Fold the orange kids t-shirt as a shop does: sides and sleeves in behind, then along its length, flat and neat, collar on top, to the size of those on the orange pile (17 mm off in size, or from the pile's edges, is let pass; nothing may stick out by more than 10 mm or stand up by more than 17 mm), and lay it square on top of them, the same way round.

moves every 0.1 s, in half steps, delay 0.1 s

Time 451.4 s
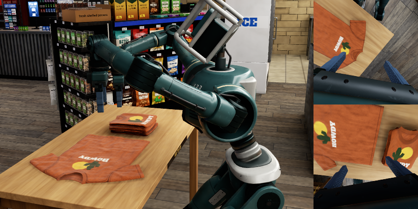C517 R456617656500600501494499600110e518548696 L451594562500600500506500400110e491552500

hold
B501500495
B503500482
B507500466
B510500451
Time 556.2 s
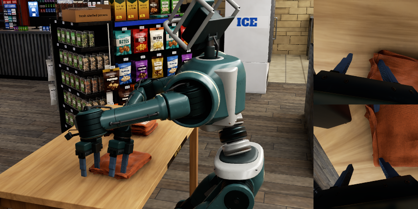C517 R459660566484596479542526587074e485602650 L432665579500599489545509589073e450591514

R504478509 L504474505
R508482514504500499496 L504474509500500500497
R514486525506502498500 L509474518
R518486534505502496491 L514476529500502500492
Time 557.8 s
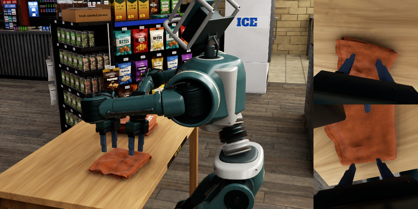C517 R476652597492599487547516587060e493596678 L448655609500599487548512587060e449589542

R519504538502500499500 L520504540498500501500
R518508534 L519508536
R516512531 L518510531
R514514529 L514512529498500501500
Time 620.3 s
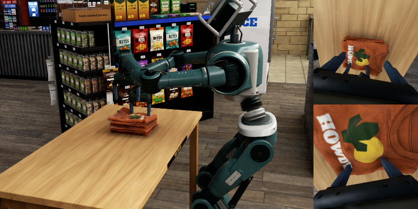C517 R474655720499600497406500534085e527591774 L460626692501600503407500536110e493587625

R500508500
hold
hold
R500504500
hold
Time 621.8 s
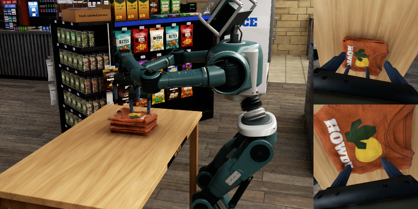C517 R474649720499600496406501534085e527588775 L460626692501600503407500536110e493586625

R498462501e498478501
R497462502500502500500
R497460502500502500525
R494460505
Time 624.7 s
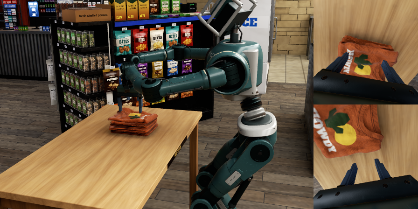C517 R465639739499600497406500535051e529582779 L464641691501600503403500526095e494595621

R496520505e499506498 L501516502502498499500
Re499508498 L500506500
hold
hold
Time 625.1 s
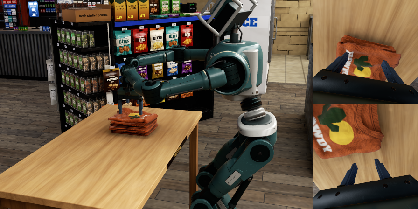C517 R464642740499600497406500534051e529584779 L464644691501600504403500524095e494597621

R500502500
L500502500
L500506500
L500510500
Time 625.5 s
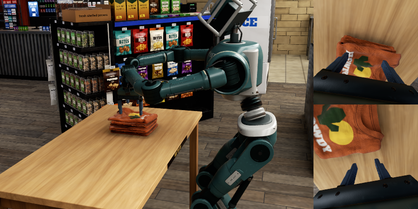C517 R464642740499600497406500534051e529585779 L464644691501600504403500524095e495597621

L500510500
L500510500
L500512500
L500512500
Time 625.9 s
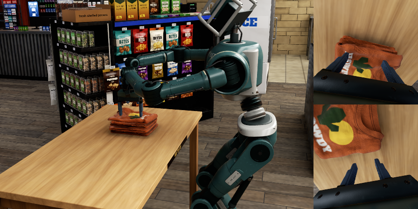C517 R464642740499600497406500534051e529585779 L464647691501600504403500524095e495598621

L500510500
L500510500
L500512500
L500512500
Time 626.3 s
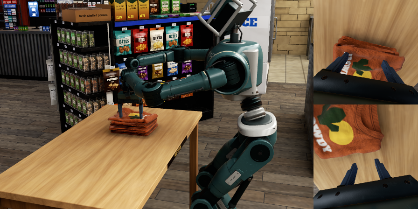C517 R464642740499600497406500534051e529584779 L464649691501600504403500524095e495599621

L500512500
L500510500
L500510500
L500510500
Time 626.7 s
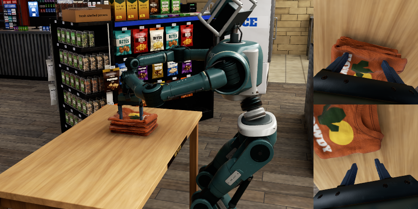C517 R464642740499600497406500534051e529584779 L464652691501600504403500524095e495600621

L500510500
L500510500
L500510500
L500510500
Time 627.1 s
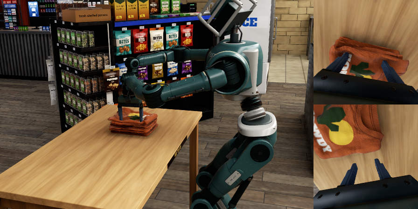C517 R464642740499600497406500534051e529584779 L465654691501600504403500524095e496601621

L500510500
L500510500
L500508500
L500506500
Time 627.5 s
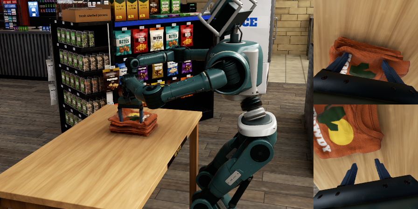C517 R464642740499600497406500534051e529584779 L464656691501600504403500524095e496602621

hold
hold
hold
L500502500
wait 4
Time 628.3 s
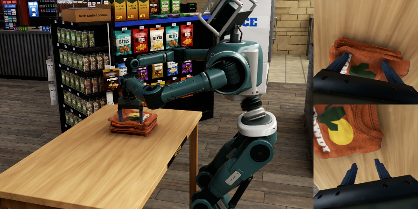C517 R464642740499600497406500534051e529584779 L465656691501600504403500524095e496602621

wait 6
L500496500498498501500
L500488500
L500482500
L498478501499500498500
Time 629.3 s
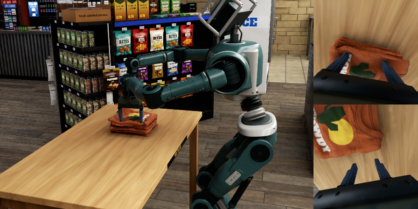C517 R464642740499600497406500534051e529584779 L465655691501600503403500523095e496601621

L498474501
L500472500
L496470498
L490470497500502500460
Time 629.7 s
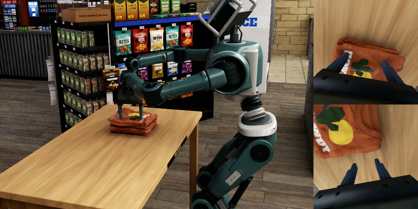C517 R464642740499600497406500534051e529584779 L464649691501600503403501524095e495599622

L486472495500502500460
L482476493500502500460
L478484491500500500467
L477492490
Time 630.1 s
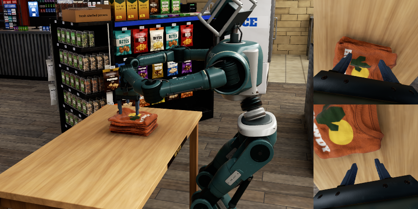C517 R464642740499600497406500534051e529584779 L462643690501600503403501525072e494595622

L479498488500502500500
L480498490
L481498492
L485500494
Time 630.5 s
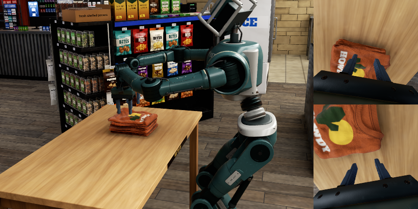C517 R464642740499600497406500534051e529584779 L457642688502600503403501525048e494594622

L492500496
hold
hold
hold
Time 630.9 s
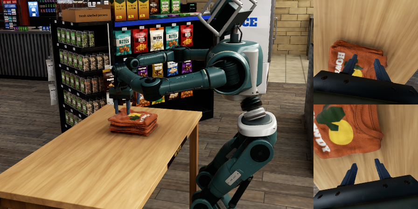C517 R464642740499600497406500534051e529584779 L455642687502600503403501525048e494594622

R500502500 L495500496501502502496
R500506500 L492502493
R500508500 L491502492503502500500
R500508500 L490504493
R500508500 L490504493504500499500
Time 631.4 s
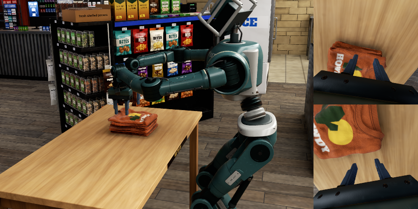C517 R464643740499600497406500534051e529585779 L453642685501600504404500527044e494594621

R500510500 L488506491504500499500
R500510500 L487506490504500499500
R500512500 L488508491504500499500
R498512501 L488510491506502498500
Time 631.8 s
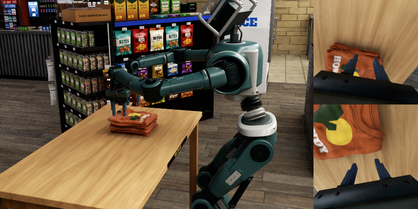C517 R464645740499600497406500534051e529586779 L451643684501600507404500527044e494594619

R500514500 L488510491506502498500
R500514500 L488510491506500498500
R500514500 L490512493506500498500
R500514500 L492516493509500498500
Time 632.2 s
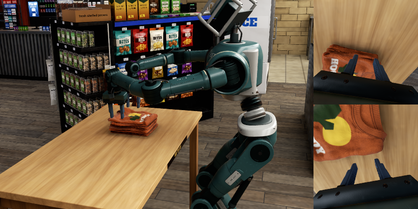C517 R464648740499600497406500534051e529588778 L448646682503599512404500528044e495596618

R500516500 L492518493509500498500
R499516498 L494520495508500497500
R500516497 L495520496508500497500
R499514496 L495522496508500497500
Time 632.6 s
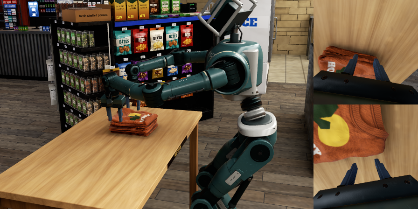C517 R464652740499600497406500534051e529589778 L447649680505598518404500528044e495598616

R499512496 L497520500506500498500
R498510494 L500520503506500498500
R497506492 L502522506506500498500
R496504488 L503516508504500499500
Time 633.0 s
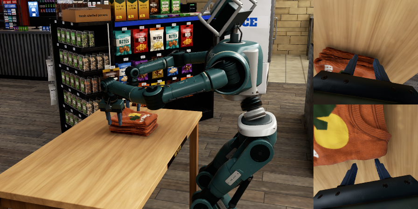C517 R464655739499600497406500534051e529591777 L446654680507597523404500528044e496601616

R496502488 L504508509
R497500490 L505504514
R497500490 L505504516
R496500491e494494492 L504502515
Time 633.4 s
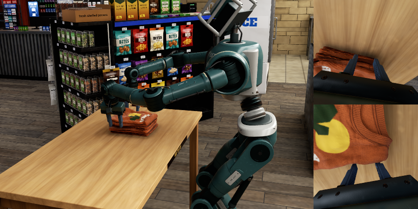C517 R463655736499600497406500534051e528591775 L447657682507597525404500528044e496603616

R497500492 L504500512
R498500494 L504500509
R499500496 L503500508
L502500506
